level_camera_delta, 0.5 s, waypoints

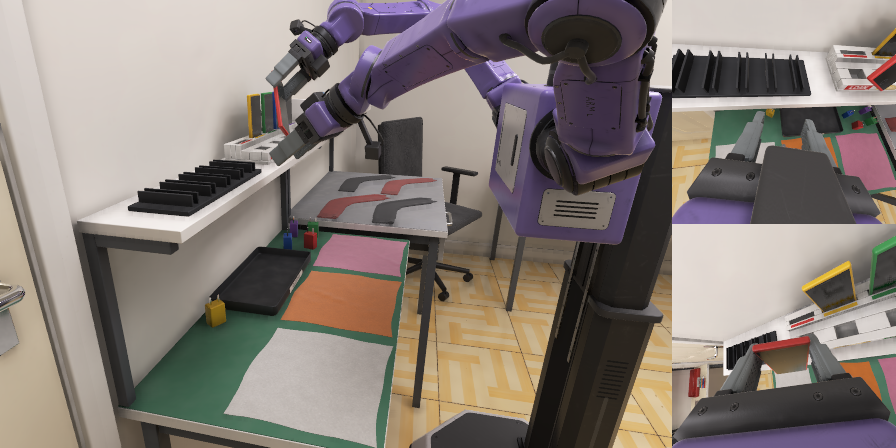R -125 42 960, -69 68 -24, 18 48 86, 64. L -83 143 739, -70 63 34, 43 -1 90, 54. Base. Camera 1254, 1 35 94, 100 -2 0

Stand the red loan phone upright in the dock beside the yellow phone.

R468486491544506513490 L497514483494494489500 B500500500
